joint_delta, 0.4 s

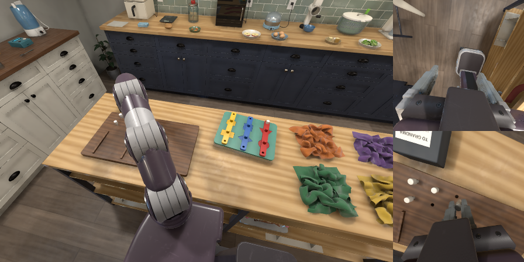R joints 53 50 17 55 -2 46 7, 407 -651 106, 11 -18 -98, -85 -52 1, 16. L joints 10 -2 18 128 0 36 -10, 317 231 186, 0 0 -100, 0 -100 0, 94. Torso joints 722. Base. Head -78 51. Camera -42 -76 752, 13 -61 -78, -98 -21 0

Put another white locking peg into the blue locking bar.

R561332559653474464591493 L499500500499500500501500 B500500500
